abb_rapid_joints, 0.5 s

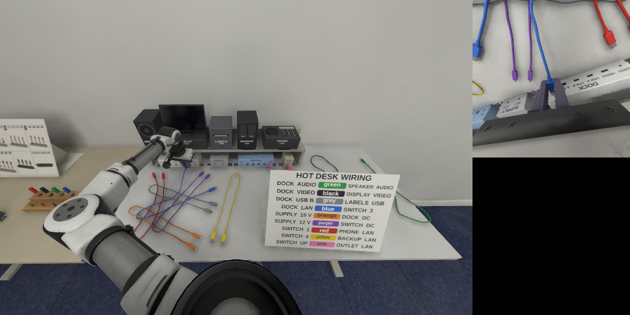R joints -68 89 95 84 -88 -71 -7, 813 250 81, 23 -4 -97, 16 99 0, 13. Torso joints 659. Base. Head 0 43. Camera 253 0 656, 73 0 -68, 0 -100 0
MoveAbsJ [-68.4,89.0,95.0,83.9,-88.1,-71.2,-6.6], vmax, fine, tool0;
g_MoveTo 13.0;
Set_torso [659.2];
Set_base [0.0,0.0,0.0];
Set_head [-0.1,43.0];

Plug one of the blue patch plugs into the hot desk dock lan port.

MoveAbsJ [-64.3,84.7,98.2,76.2,-83.5,-67.3,-13.6], vmax, fine, tool0;
g_MoveTo 0.0;
Set_torso [663.6];
